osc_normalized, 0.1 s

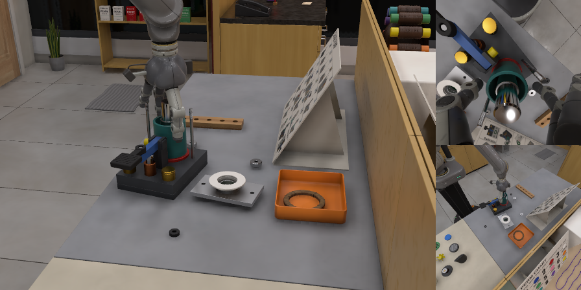R 531 280 126, -1 2 -100, -50 86 2, 104, tips 0 -65 176, 30 124 158, 0 62 178, -30 124 157. Base. Camera 812 -893 625, -12 90 -42, 99 13 -2

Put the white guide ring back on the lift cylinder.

[0.000, 0.001, 0.024, 0.000, 0.000, 0.000, -0.38, 0.000, 0.000, 0.000, 0.000, 0.000, 0.000, 0.000, 0.000, 0.000, 0.000, 0.000, 0.000, 0.000, 0.000, 0.000]
